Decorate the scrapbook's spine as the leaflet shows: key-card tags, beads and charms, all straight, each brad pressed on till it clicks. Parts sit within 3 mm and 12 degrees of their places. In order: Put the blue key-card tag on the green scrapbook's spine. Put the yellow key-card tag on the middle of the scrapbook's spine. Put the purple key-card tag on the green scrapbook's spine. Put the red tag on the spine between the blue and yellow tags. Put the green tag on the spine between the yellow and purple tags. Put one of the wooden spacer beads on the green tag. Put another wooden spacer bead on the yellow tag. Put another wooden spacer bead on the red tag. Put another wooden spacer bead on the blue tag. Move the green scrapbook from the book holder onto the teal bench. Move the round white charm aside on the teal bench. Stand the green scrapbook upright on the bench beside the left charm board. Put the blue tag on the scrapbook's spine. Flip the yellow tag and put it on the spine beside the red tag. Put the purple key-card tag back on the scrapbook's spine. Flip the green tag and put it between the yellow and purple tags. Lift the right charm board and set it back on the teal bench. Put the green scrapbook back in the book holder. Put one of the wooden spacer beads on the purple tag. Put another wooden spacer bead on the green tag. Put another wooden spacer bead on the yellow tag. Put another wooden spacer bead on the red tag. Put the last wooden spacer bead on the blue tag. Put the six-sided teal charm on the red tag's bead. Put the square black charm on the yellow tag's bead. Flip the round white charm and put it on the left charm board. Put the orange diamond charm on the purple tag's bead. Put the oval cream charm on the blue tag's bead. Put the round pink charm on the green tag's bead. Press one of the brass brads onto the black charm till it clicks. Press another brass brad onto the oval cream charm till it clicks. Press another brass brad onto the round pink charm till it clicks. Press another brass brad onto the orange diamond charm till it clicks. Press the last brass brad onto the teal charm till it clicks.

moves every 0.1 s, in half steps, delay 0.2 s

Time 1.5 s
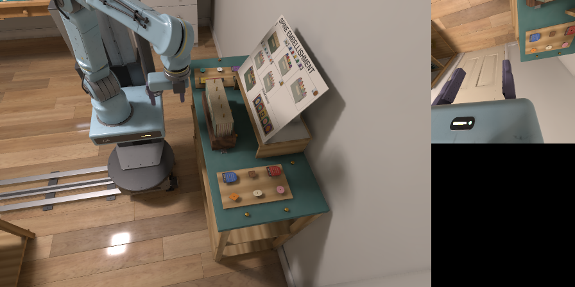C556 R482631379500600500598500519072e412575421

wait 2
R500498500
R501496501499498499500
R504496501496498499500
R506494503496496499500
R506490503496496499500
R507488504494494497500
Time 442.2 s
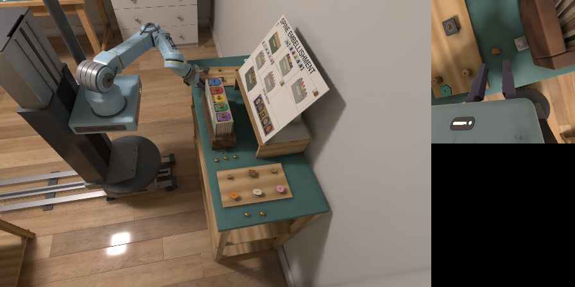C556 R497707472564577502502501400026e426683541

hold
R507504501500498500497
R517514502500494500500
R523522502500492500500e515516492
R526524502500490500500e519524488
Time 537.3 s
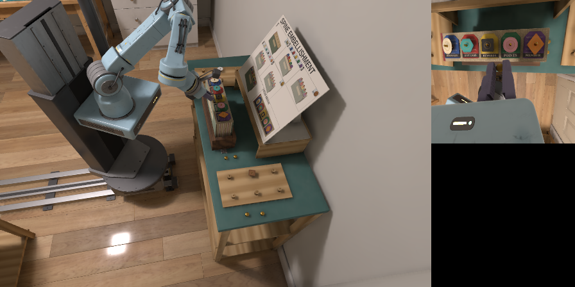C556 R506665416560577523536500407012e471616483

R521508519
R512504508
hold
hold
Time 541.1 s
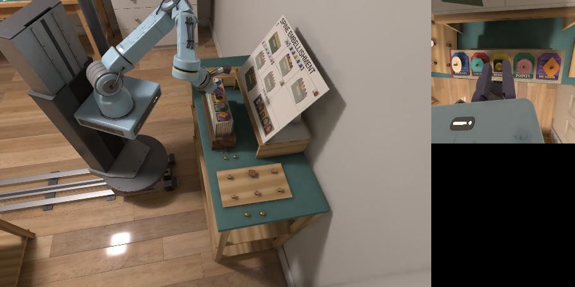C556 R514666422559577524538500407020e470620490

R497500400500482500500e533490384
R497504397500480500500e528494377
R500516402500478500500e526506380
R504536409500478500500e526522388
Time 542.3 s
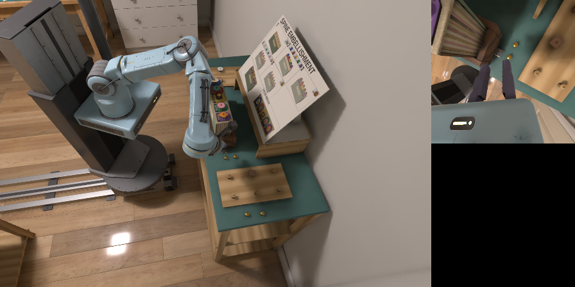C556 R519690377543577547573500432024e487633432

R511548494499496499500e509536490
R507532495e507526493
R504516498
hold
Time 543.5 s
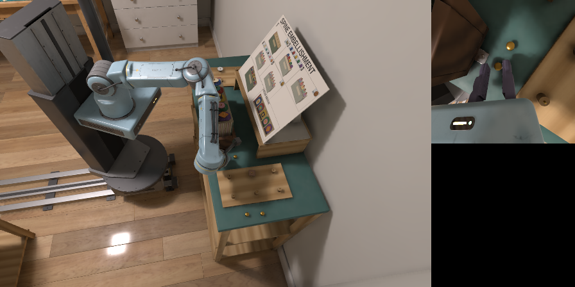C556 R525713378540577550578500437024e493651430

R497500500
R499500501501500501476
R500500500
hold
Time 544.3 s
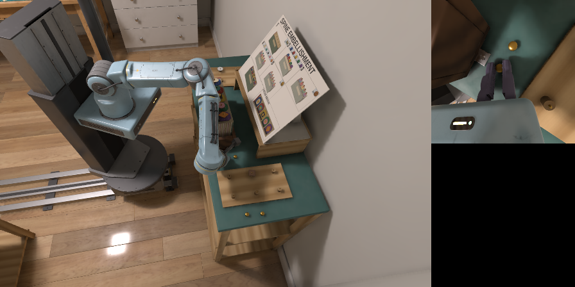C556 R525714379540577550578501437013e493651431

R499484501
R493468502
R485446502500502500500
R476430505500506500500
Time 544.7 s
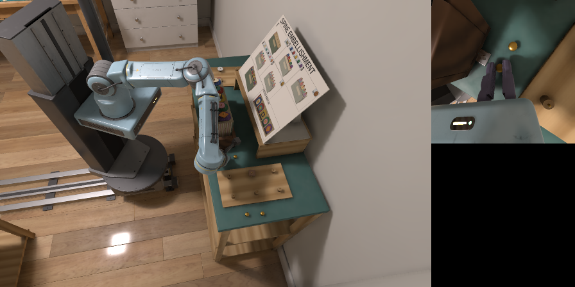C556 R525713379540577550578501437013e493650431

R469418507500510500500e484442523
R466412507500512500500
R465408509500512500500
R464408513500514500500
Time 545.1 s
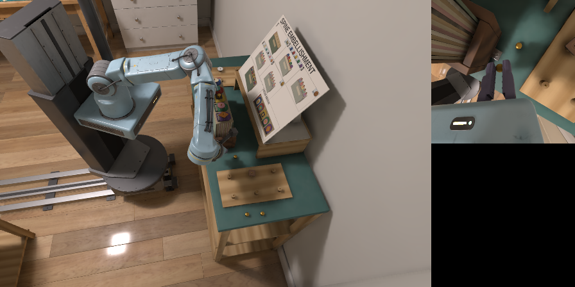C556 R520698380542577548575500434013e490639434

R466414526500516500500
R466418540500518500500
R471430558500518500500e471452579
R478442575500518500500
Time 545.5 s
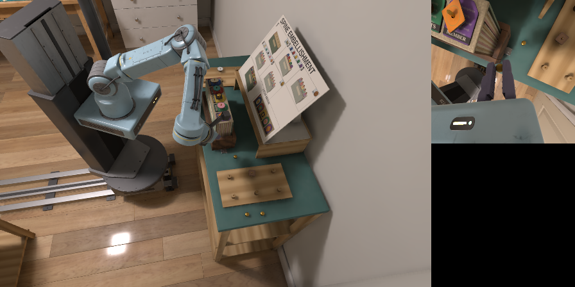C556 R512678383548577543567500426013e483623442

R484460588500518500500
R490474594500516500500
R496486596501516501500e468500612
R497494601500516500500
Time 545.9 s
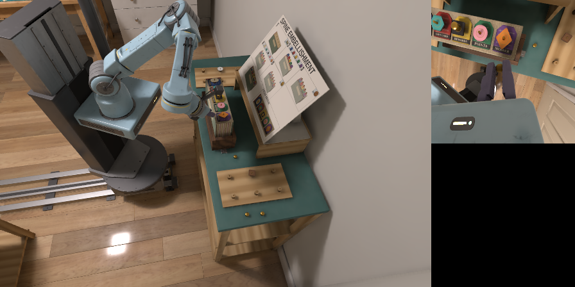C556 R506666399553577536556500417013e476614462

R500500600500516500500
R500500598500514500500
R500502595500512500500e450524606
R500502589500510500500e451530596
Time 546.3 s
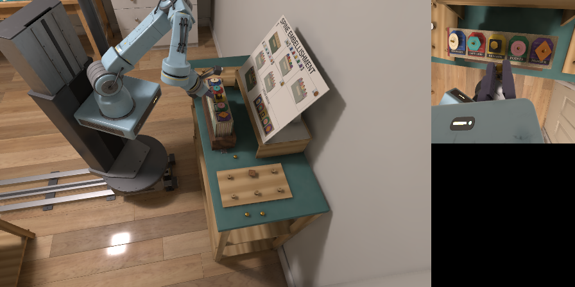C556 R506664420557577529545500411013e468616486

R501504576501508499500
R500506562501506499500
R500510541
R498510526
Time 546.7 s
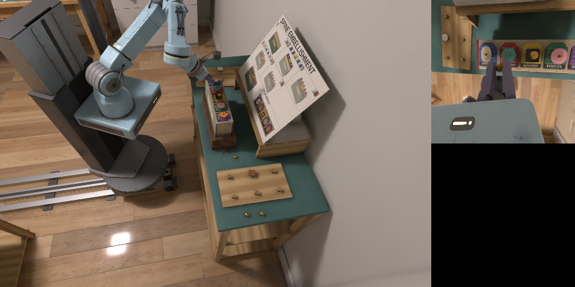C556 R506664440559577524538500407013e457621507

R499508510
R500502503
hold
hold
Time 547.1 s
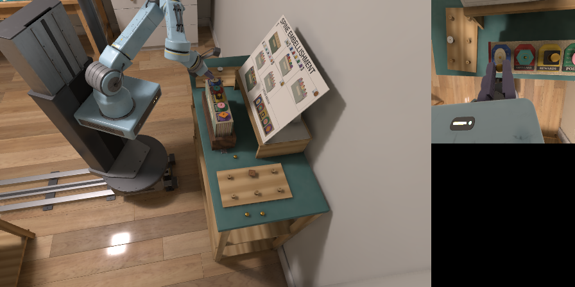C556 R506666446560577524537500407013e453623513

R512500505
R523502510
R520506510
R513510506
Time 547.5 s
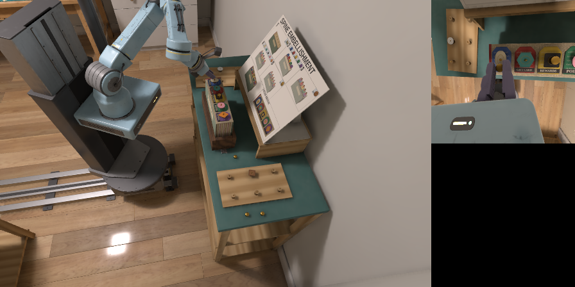C556 R507666447560577524537500407013e453624513

R504510501
R501512499
R500512500
R500514500
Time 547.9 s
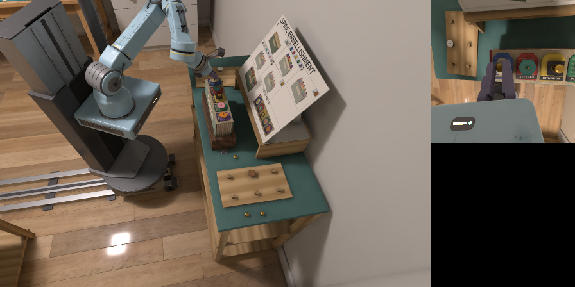C556 R510668448560577524537500407013e454625513

R500512500
R500510500e507514504
R500512500e506514505
R500514500
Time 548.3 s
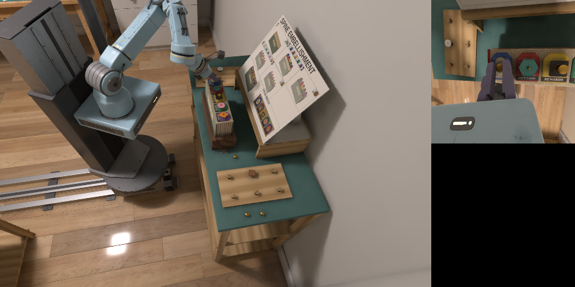C556 R510671448560576524537500407013e455626513

hold
hold
R500508500
R500502500
hold
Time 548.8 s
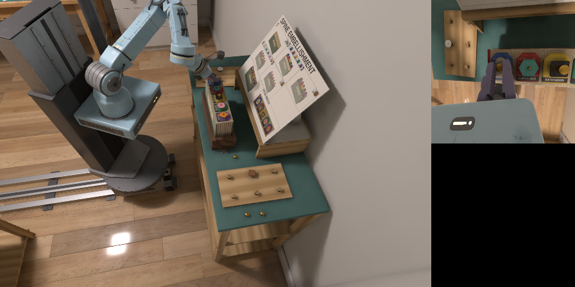C556 R510671448561576524537500407013e455627513

hold
R500500500499500501510
R500500500499500501507
hold
hold
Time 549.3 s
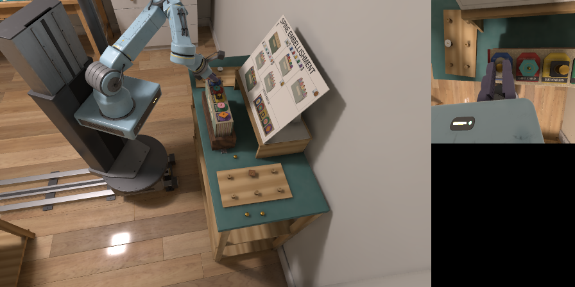C556 R510671448560577524537500407014e455627514

R500492500
R501474496
R505462477500502500500
R512464449500504500500
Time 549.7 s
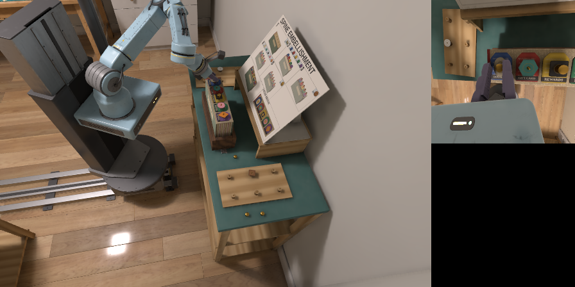C556 R510670448560577523537500407020e455627514

R519472423500504500500
R521486406500504500500e559484421
R522494396500506500504e563490411
R523498391500508500500e557494408
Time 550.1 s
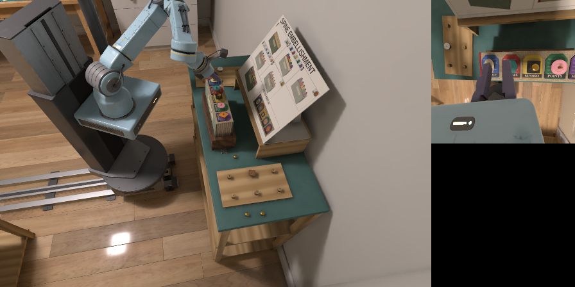C556 R512663438560577522535500406020e459621505

R522498393500508500500e551496409
R522500396500508500500e545498409
R522500396500508500500e540502409
R522500393499508499500e535506408
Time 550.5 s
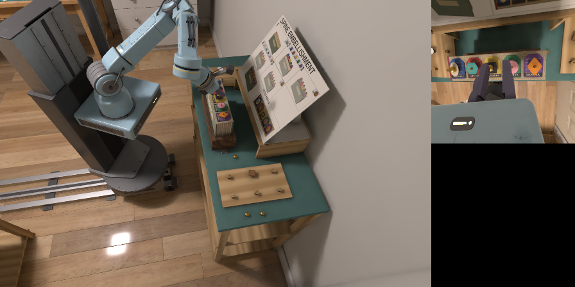C556 R517662414561577519530500405024e472620485

R522500396499510499500e530508408
R522502396500510500500e527510408
R522508396500508500500e524516408
R524514394500510500500e521522406
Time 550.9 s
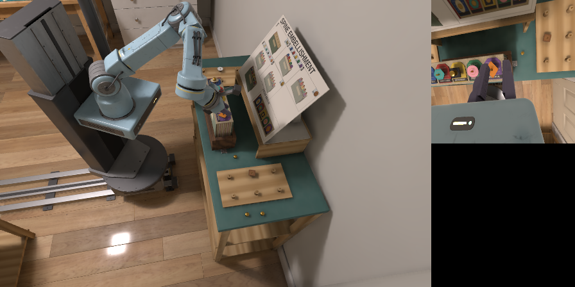C556 R522662391562577515524500403024e480620464

R524522397500510500500e519530409
R521530400499510499500
R520540401499510499500
R520548407500508500500
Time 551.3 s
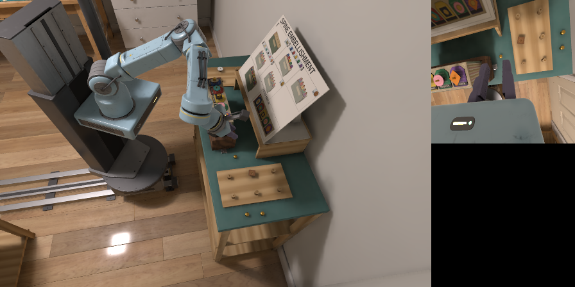C556 R527665368563577511517500401024e484625443

R520558410500508500500
R519564417499508499500
R518570424499508499500e506566435
R516580426500508500500e504574433
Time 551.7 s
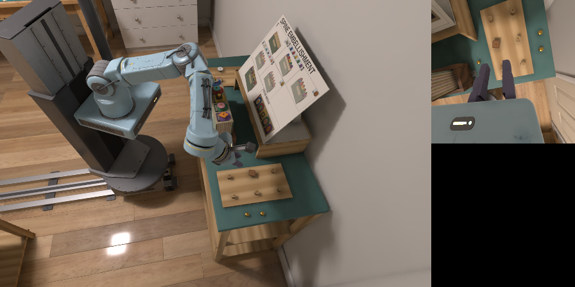C556 R532675347563577507511500401024e486634424

R515582430500508500500
R514578434499506499500
R513572441499504499500
R512560451500504500500
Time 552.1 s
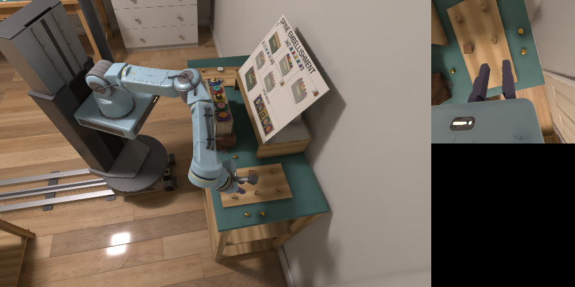C556 R535691330564577503505500400024e486649409

R508546464
R507532477
R505520486
hold
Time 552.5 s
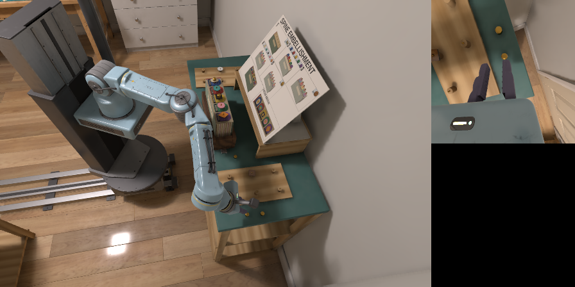C556 R537704319564577502502500400024e483659397

hold
hold
hold
R511512499
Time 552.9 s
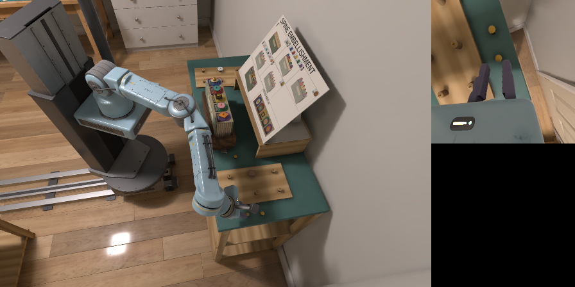C556 R538707317564577501502500400024e482662395

R520526499
R520532499
R514528502
R509518505
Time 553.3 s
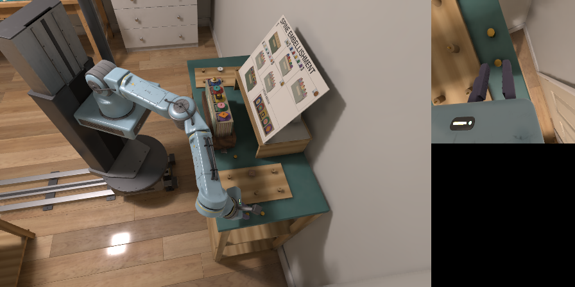C556 R541710317564577501502500400024e482664394

R502508507
hold
hold
hold
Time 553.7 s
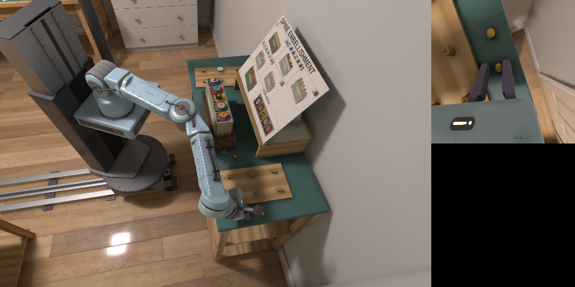C556 R542713318564577501502500400024e482667394

R499500501500500500476
hold
hold
hold
hold
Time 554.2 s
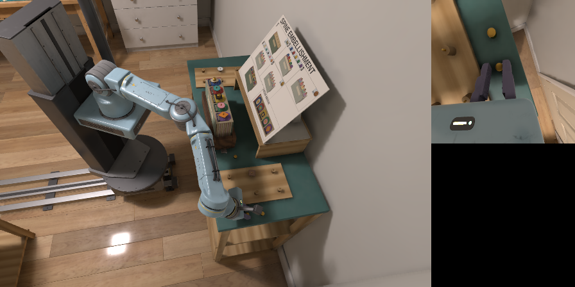C556 R542713319564577501502500400016e483666395

hold
R500492500
R499476504
R495456514
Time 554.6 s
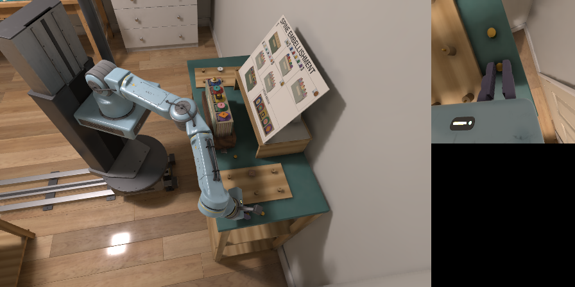C556 R542713318564577501502500400013e483666395

R491438527e514460538
R489428539
R487420547
R484414550
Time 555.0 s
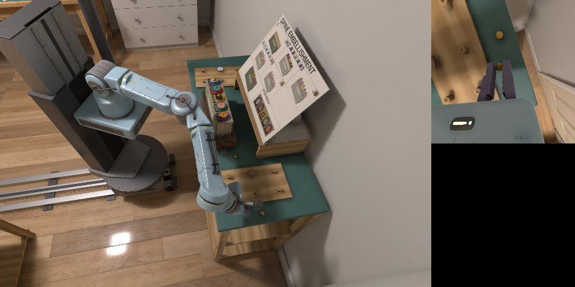C556 R541705322564577501502500400013e484660399

R484412553499500501500
R483420557
R482424565e503442568
R478428572e502446575
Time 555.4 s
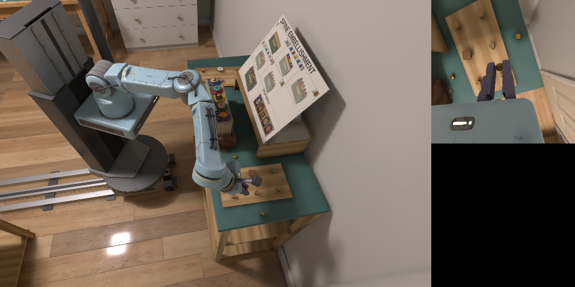C556 R537686332564577501502499400013e487646412

R477440576e498450579
R475452583e495454585
R473462589e494462589
R470470592e493468594
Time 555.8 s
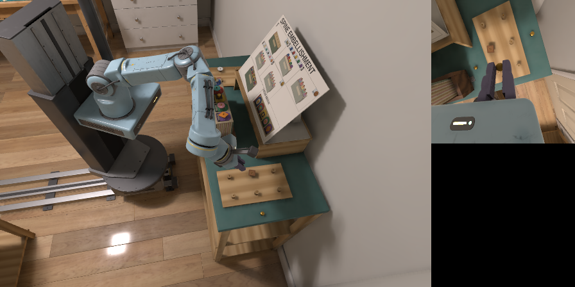C556 R533671348564577501502499400013e487634428

R469478596
R470490595500500500500
R469496599
R469498599e479494600
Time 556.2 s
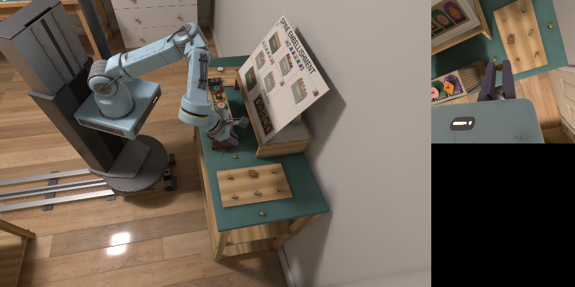C556 R526664368564577501502499400013e485626448

R470500598e477500596
R470504598e472500596
R472504593e469502591
R475506580e470506581
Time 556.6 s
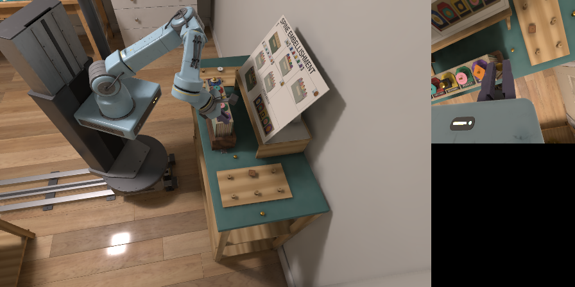C556 R519664389564577501502500400013e481624470

R478506569e472508566
R484508550
R490510534
R494508519
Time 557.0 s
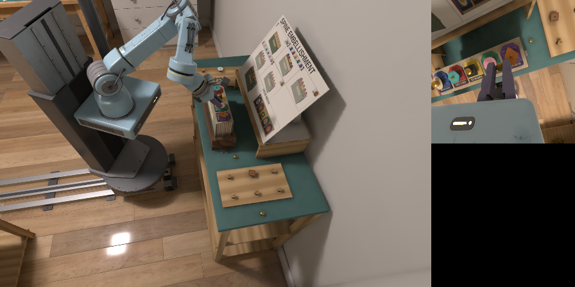C556 R514665407564577501502499400013e474625488

hold
hold
hold
R513500501
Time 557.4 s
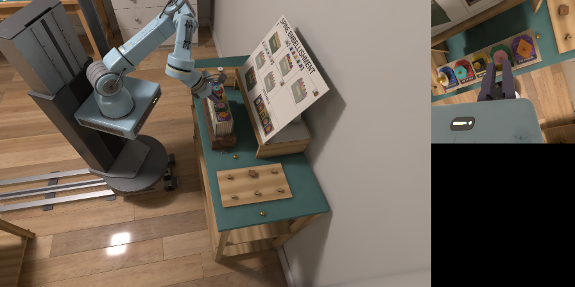C556 R512666412564577501502500400013e472626493

R523500502
R523506502
R513510501
R504512501
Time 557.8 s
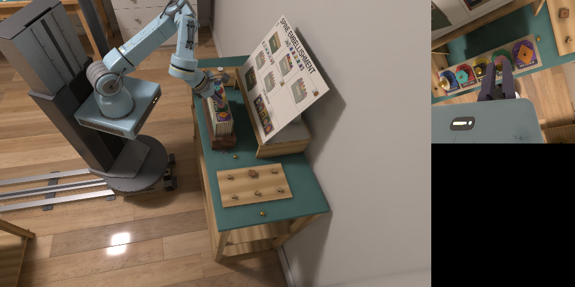C556 R515666412564577501502500400013e472627493

R500512500
R500512500
R500512500
R500512500
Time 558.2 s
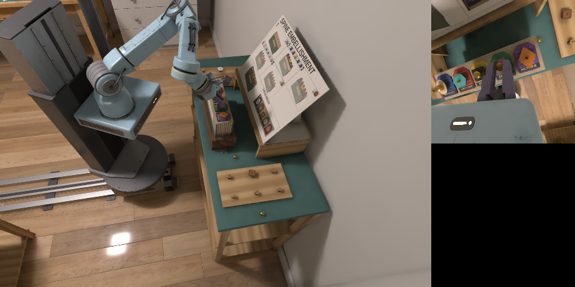C556 R516669412564577501502499400013e473628493

R500512500
R500516500
R500518500
hold
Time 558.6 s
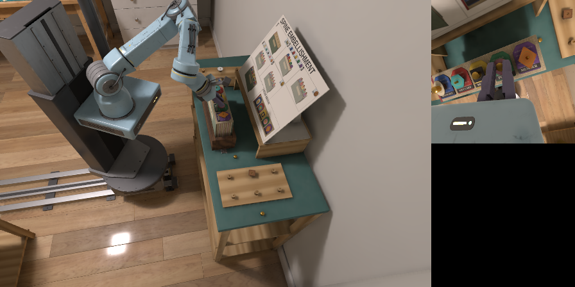C556 R516670412565576501502500400013e473629493

hold
R501512501
R500506500e504510501
hold
hold
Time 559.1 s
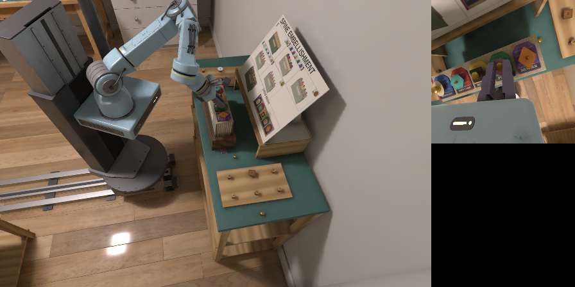C556 R516670412565576501502500400013e473629493

hold
R500500500500500500500
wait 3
R500500500500500500510
R500500500500500500507
hold
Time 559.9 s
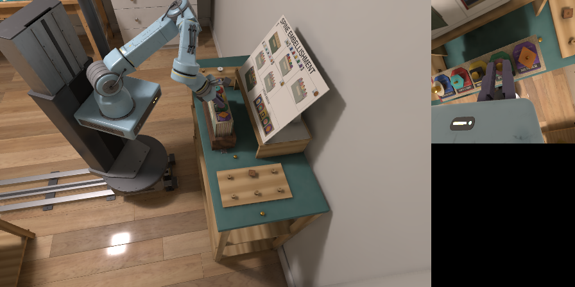C556 R516670412565576501502500400013e474629493

hold
R500496500
R500482497499500501500
R502470486
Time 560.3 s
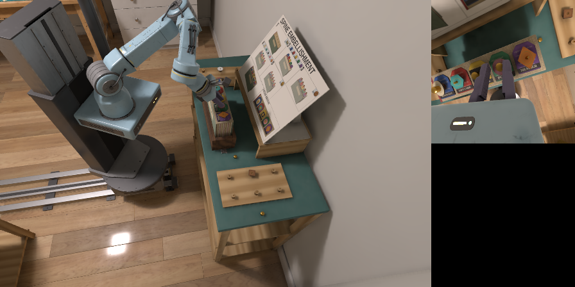C556 R516670412565576501502500400023e474629493

R507464460
R513468436500502500500
R516482417e529488421
R521492403500504500504e535496408
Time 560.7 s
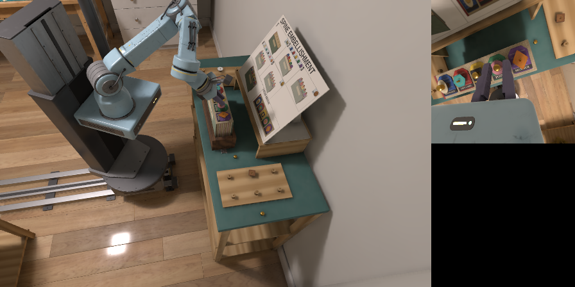C556 R517665408564577500502499400020e474626488

R521498394e532500402
R518498400500504500500e527502405
R519500399500506500500e524508403
R522506398500506500500e520512407
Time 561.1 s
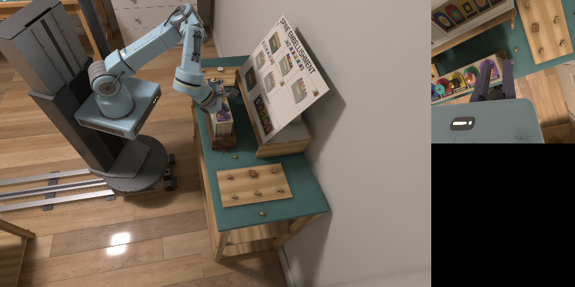C556 R521662388564577499499499400024e481624469

R524514403500506500500e517518407
R528520401500506497500e516526409
R531530407500506497500e514536410
R533540414500506500500
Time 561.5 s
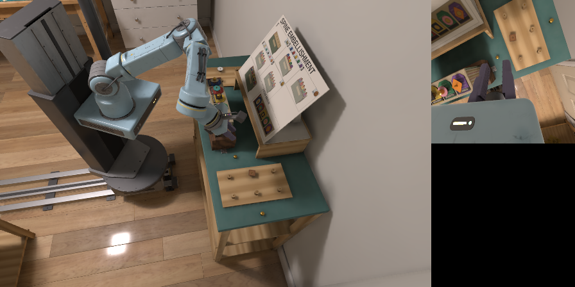C556 R526663366563577497495500400024e485627448

R536550416500506500500
R536558425500504500500
R539568430499504499500
R541574437499506499500
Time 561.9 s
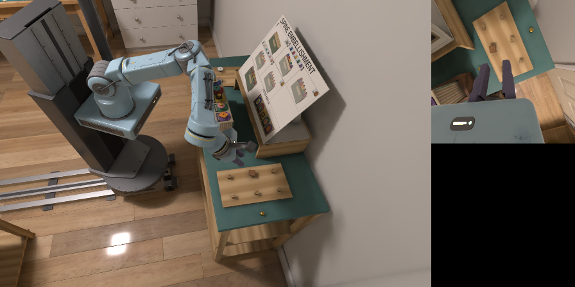C556 R533671346563577494491500400024e488635429

R540576444
R540580447500504500500e499574445
R539578452500504500500
R536574457499504499500
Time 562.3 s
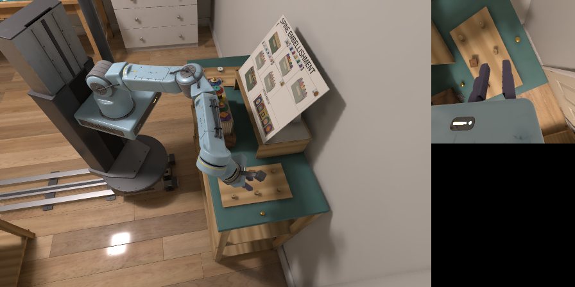C556 R541686332563577492488500401024e488648415

R532562462
R524546473
R518534481
R509520490
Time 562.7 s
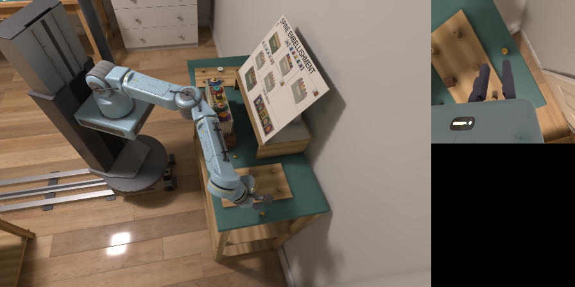C556 R549702322563577490485500401024e486662402

R504510496
hold
hold
R511512499
